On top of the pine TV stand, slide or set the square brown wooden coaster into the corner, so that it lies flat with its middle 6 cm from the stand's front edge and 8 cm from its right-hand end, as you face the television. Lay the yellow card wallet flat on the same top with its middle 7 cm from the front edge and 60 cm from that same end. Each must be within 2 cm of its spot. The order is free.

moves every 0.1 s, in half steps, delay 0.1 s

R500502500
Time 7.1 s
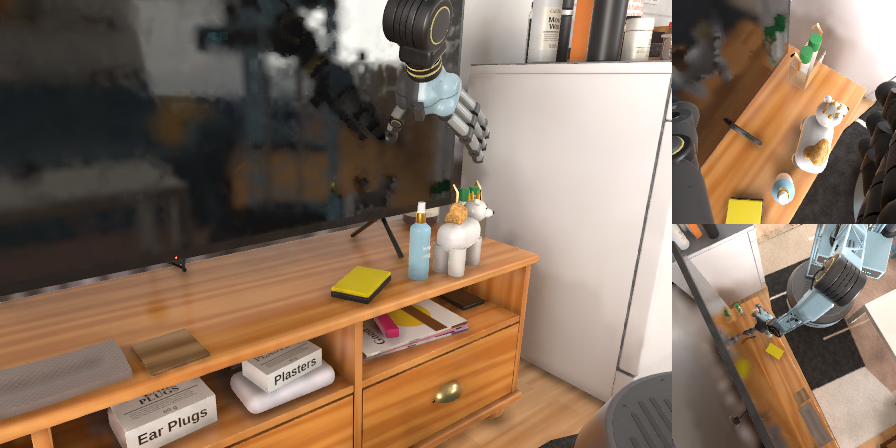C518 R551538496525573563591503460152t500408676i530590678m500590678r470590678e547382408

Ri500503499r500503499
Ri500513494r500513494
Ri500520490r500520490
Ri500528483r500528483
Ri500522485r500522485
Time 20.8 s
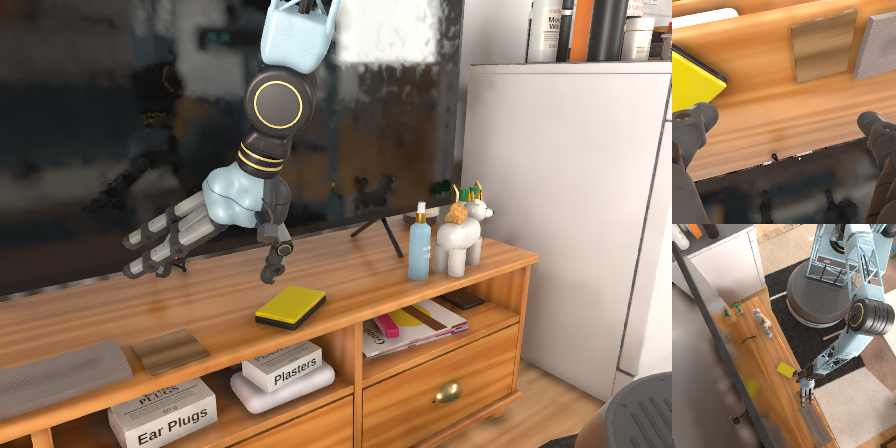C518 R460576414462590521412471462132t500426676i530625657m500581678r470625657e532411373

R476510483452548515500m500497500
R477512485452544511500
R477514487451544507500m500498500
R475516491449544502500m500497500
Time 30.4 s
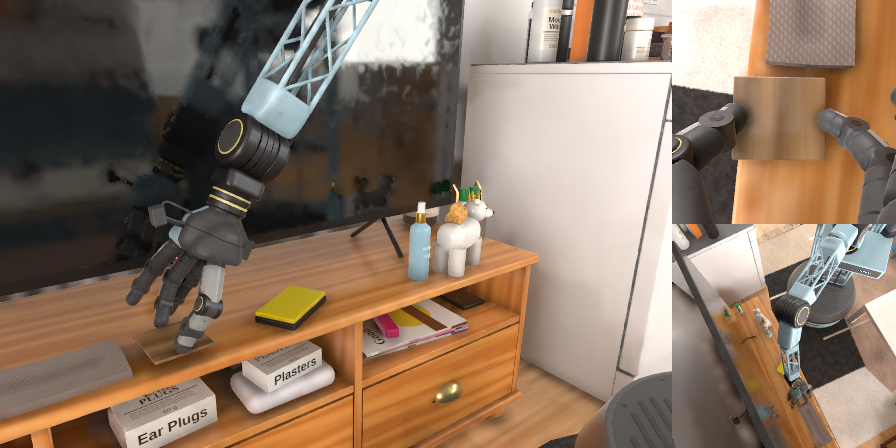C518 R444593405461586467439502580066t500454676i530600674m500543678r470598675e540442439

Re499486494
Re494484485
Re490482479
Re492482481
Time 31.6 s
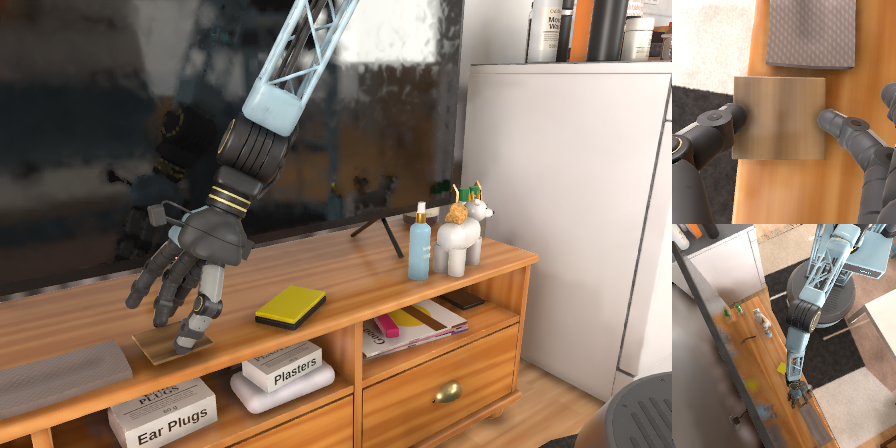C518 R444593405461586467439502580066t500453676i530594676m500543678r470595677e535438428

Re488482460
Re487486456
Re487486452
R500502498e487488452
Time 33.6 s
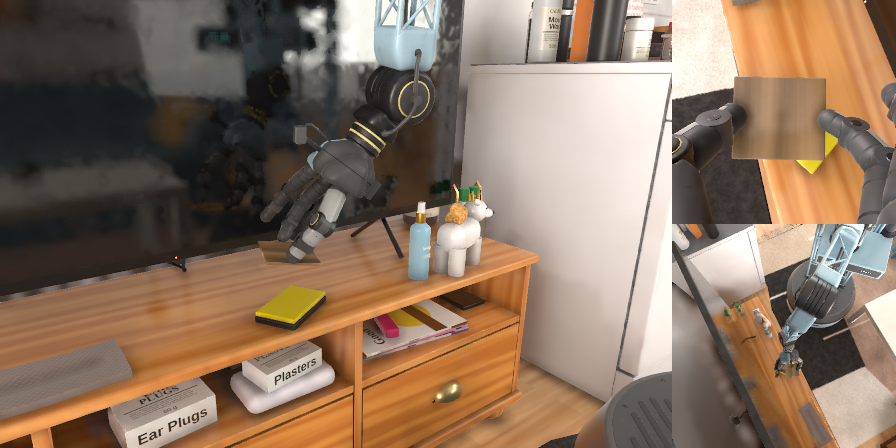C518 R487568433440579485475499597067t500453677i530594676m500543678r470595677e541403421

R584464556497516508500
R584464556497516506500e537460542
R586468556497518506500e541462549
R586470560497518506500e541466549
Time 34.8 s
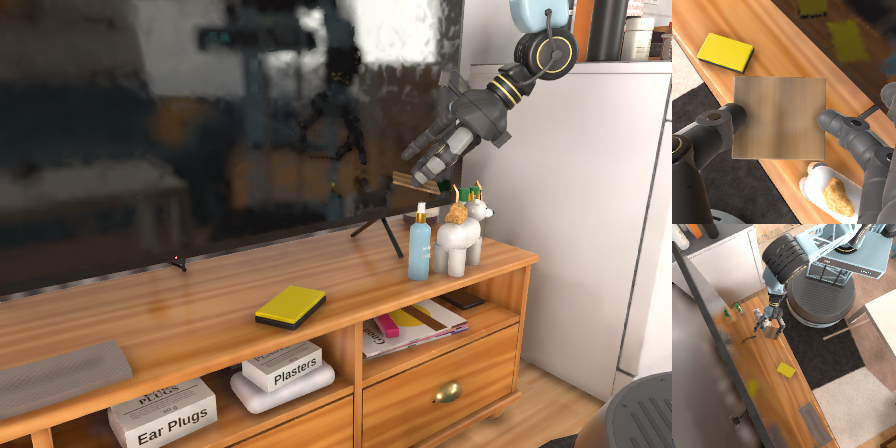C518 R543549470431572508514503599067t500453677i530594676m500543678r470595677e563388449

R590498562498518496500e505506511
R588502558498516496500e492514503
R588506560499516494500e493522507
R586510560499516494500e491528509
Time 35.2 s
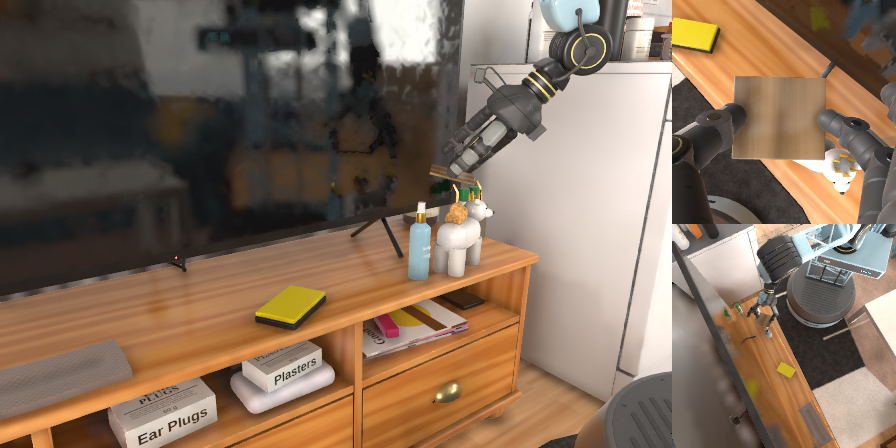C518 R563549483435574514525504597067t500453677i530594676m500543678r470595677e566391454

R588510562499516494500e492532513
R588516560497514492500e494540517
R588522560497514492500e482556514
R584530560499514492500e475570511
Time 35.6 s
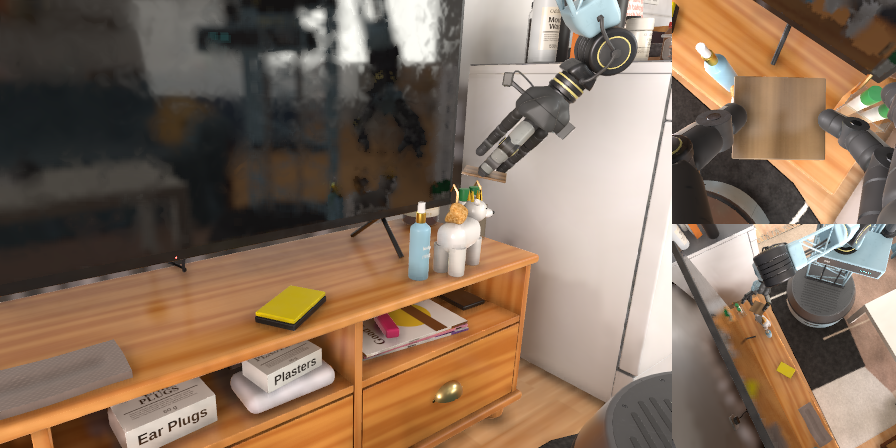C518 R582551496440578519536504593067t500453677i530594676m500543678r470595677e564400458

R578538557499514490500e479580512
R569546552499514490500e486574515
R557554545499514492500e483584510
R540572537499512492500e485588508
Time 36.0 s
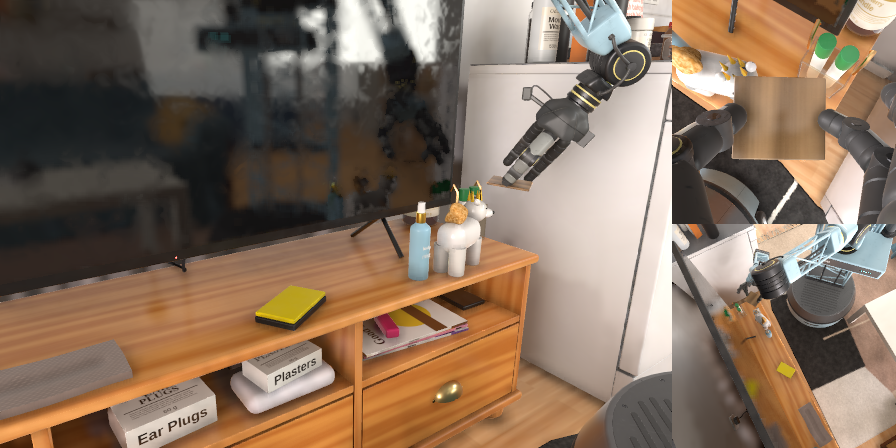C518 R598559508448582523545503589067t500453677i530594676m500543678r470595677e560418462

R523592529499512490500e487582505
R500604516499510492500e492570503
R480604502501508494500e487566492
R467594490e489552491
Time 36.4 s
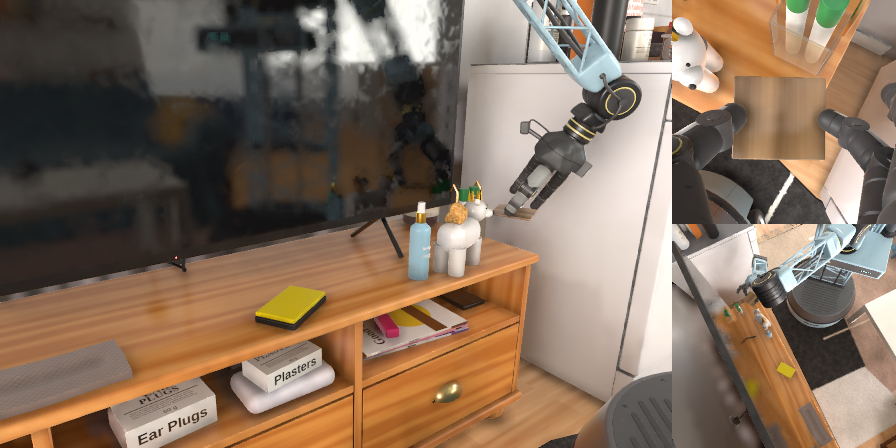C518 R602578513454585525551503586067t500453677i530594676m500543678r470595677e558437465

R461580486500502498500e494530495
R465558488
R473540489
R485524492
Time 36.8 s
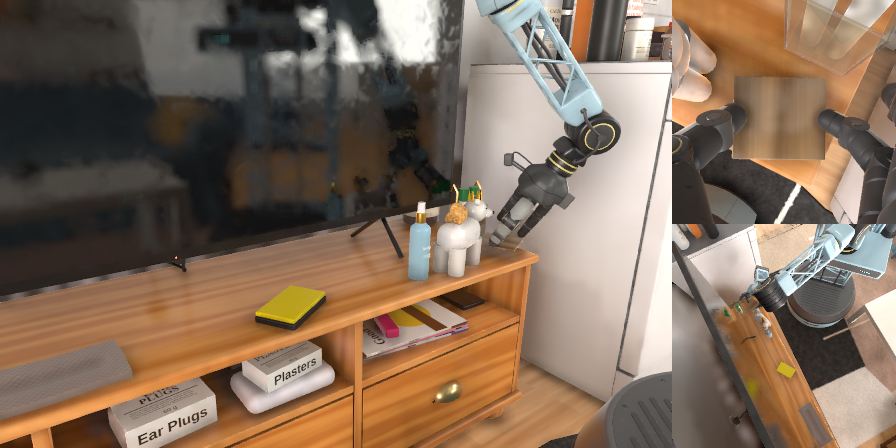C518 R595593511455585526553502585067t500453677i530594676m500543678r470595677e557446464

hold
hold
hold
R500502500
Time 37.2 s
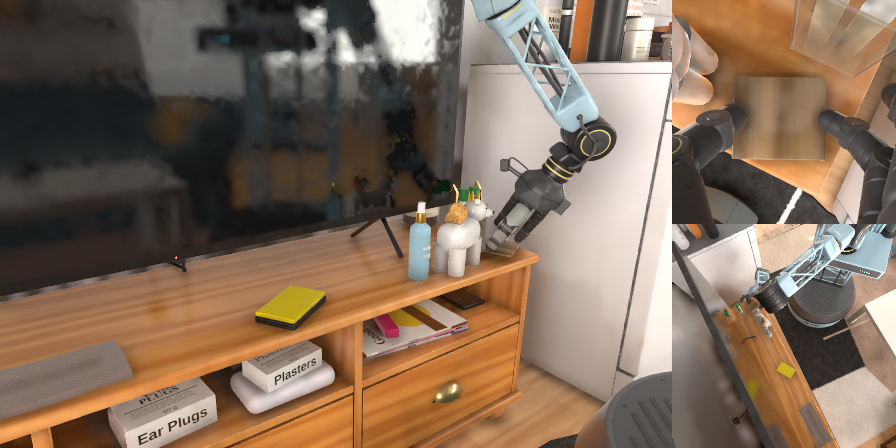C518 R594595510455585526553502585067t500453677i530594676m500543678r470595677e556448463

R500508498
R500512496
R500512496500502498500
R500512496
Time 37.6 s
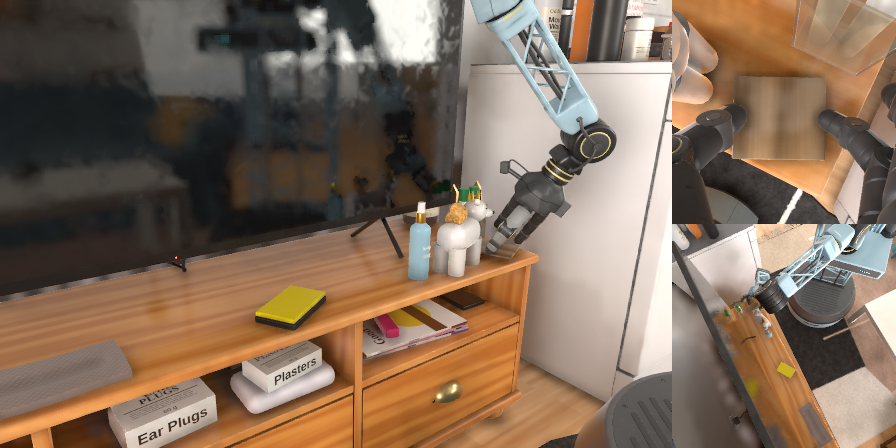C518 R594596510455585526553502585067t500453677i530594676m500543678r470595677e556449463

R500512498
R500512500
R500512500
R500512500
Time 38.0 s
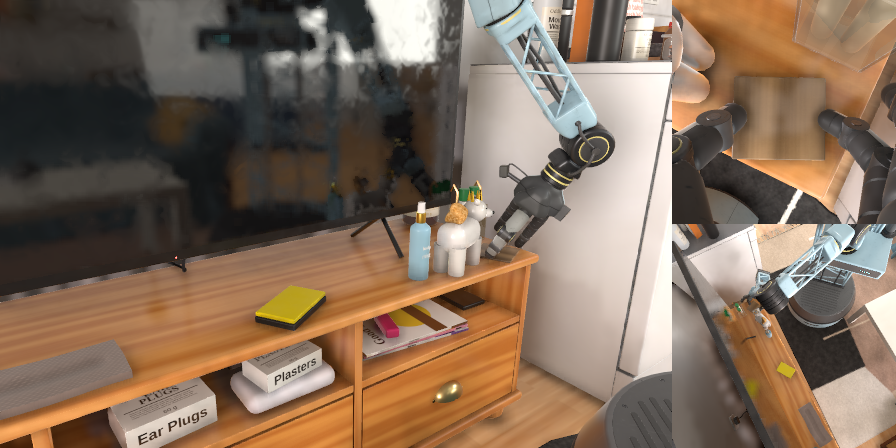C518 R594598510456586527553501585067t500453677i530594676m500543678r470595677e556451463

R500502500
hold
hold
hold
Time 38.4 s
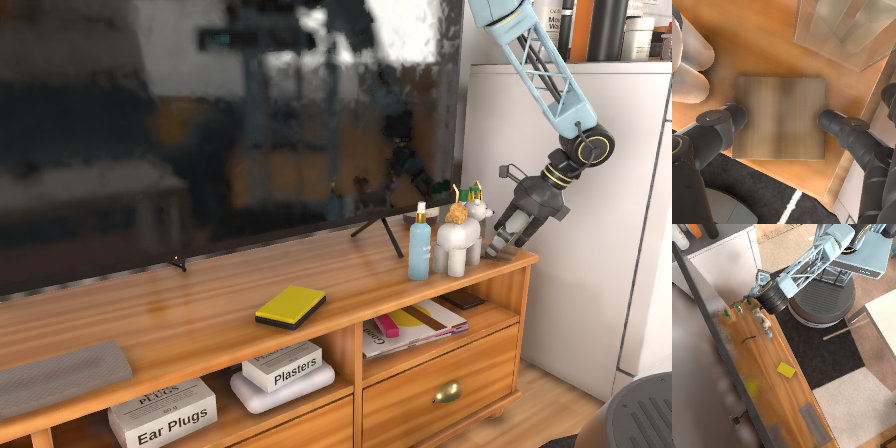C518 R594598510456586527553501585067t500453677i530594676m500543678r470595677e556451463

hold
hold
R500500500t500513497i500503499m500480496r500502499
Rt500503499i500512494m500494499r500513493
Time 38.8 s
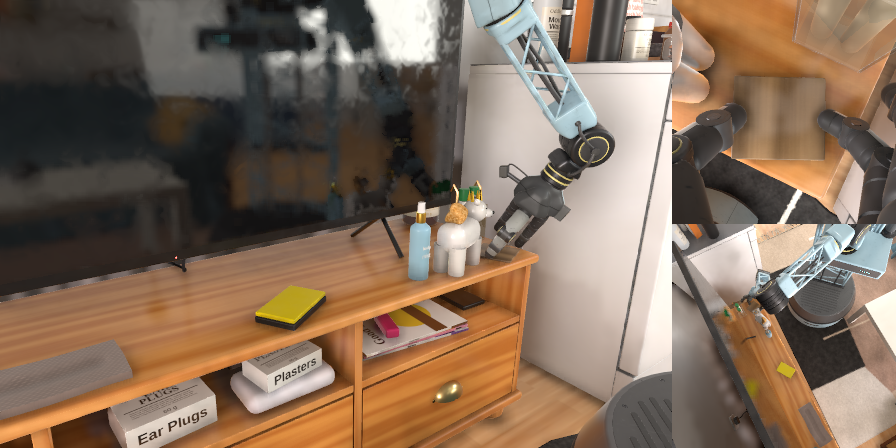C518 R594598510456586527553501585067t500453677i530594676m500543678r470595677e556451463

R500498500t500491500i500522488m500510500r500520489
R500494498t500486500i500521487m500517500r500526483
R507482495t500485500i500516489m500519500r500519486
R517466490t500491499i500511491m500511499r500508493
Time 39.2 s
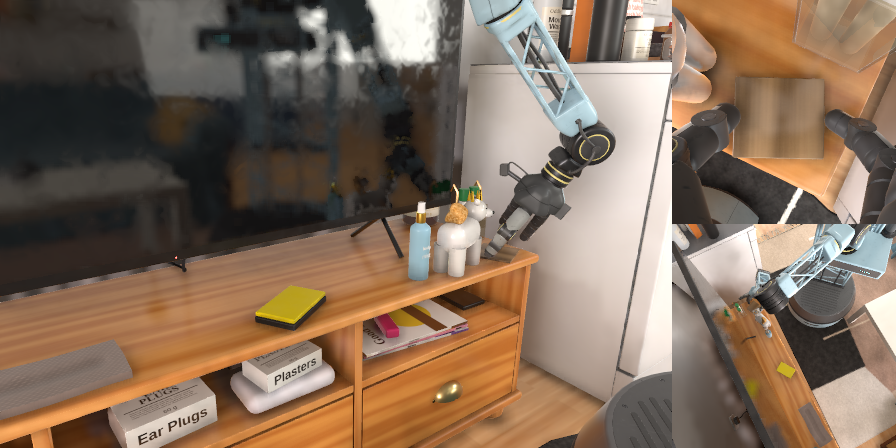C518 R594597509456586527554501584086t500444677i530616664m500553679r470618663e556450463

R530446483r500504496
R541430476
R552426470
R558430466i500501499e502464498
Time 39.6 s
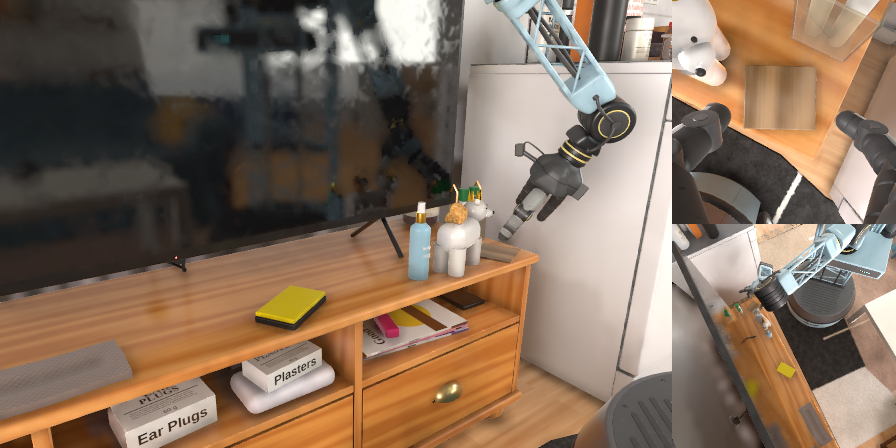C518 R601584505456586527554501584099t500438676i530624657m500560678r470624657e556442463

R554440466e497478494
R546450469e504480500
R534462480e508478505
R524476487e509478507
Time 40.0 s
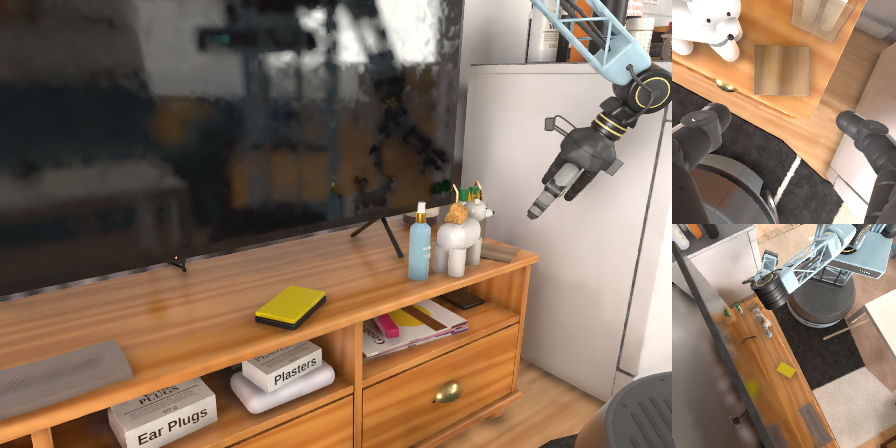C518 R612571498456586527554501584099t500438676i530625657m500561678r470624657e557436463

R511490491e504484502
hold
hold
hold
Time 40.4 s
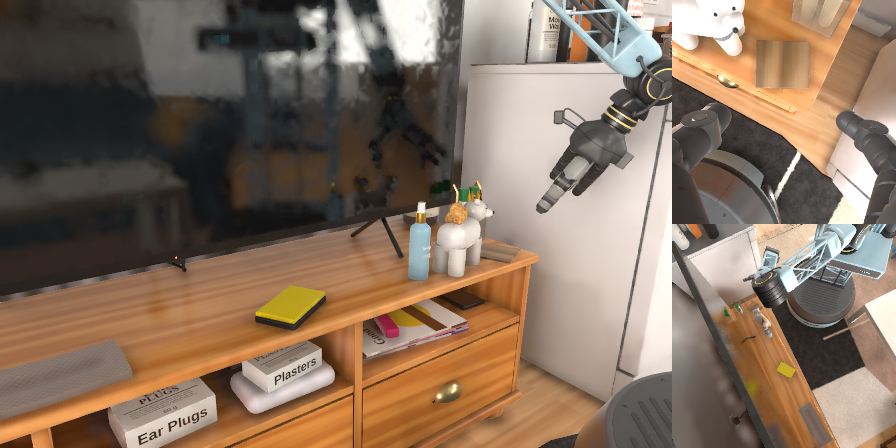C518 R614569497456586527553501584099t500438676i530625657m500561678r470624657e558435464

hold
hold
hold
hold
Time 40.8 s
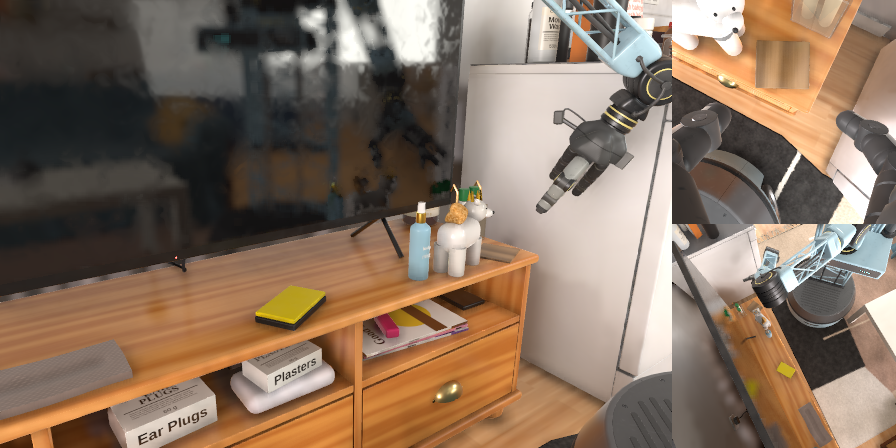C518 R614569497456586527553501584099t500438676i530625657m500561678r470624657e558435464

hold
hold
hold
hold
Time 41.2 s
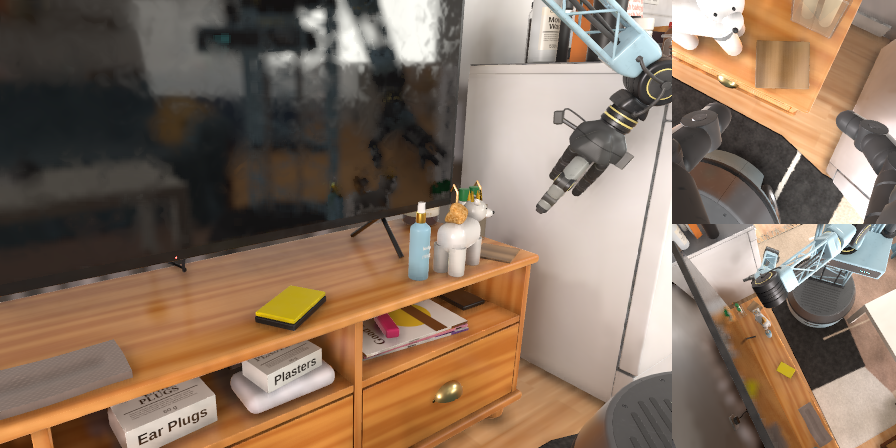C518 R614569497456586527553501584099t500438676i530625657m500561678r470624657e558435464

hold
hold
hold
hold
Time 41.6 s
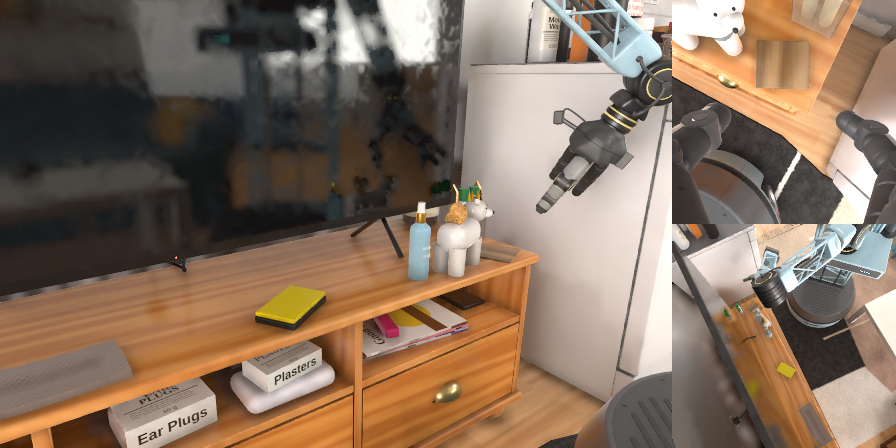C518 R614569497456586527553501584099t500438676i530625657m500561678r470624657e558435464

done
